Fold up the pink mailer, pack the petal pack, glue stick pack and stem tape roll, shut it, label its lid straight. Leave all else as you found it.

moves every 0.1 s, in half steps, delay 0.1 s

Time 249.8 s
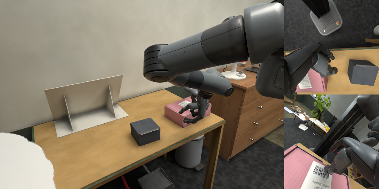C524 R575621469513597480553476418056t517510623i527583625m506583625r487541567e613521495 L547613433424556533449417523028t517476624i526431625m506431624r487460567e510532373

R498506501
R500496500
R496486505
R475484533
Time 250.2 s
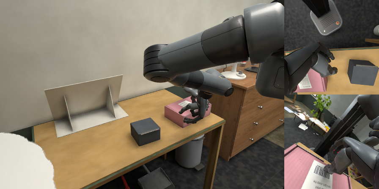C524 R575621469513597480553477418056t517511623i527583625m506583625r487541567e613520495 L547613433424556533449417523028t517476624i526431625m506431624r487460567e510532373

R453488562e459508489
R442496575
R443504573
R466514545
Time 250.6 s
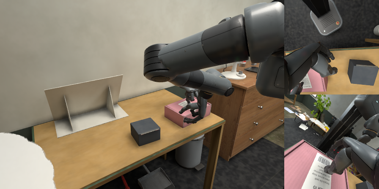C524 R565619482513597479553476419056t517510623i527583625m506583625r487541567e604524492 L547613433424556533449417523028t517476624i526431625m506431624r487460567e510532373

R490520515
R503516501
hold
hold
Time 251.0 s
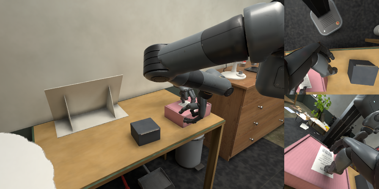C524 R562620486512597480553477418055t517511623i527583625m506583625r487541567e602527490 L547613433424556533449417522028t517476624i526431625m506431624r487460567e510532373

hold
R503484498503500501500
R507456496507500505500
R510416489516500512500
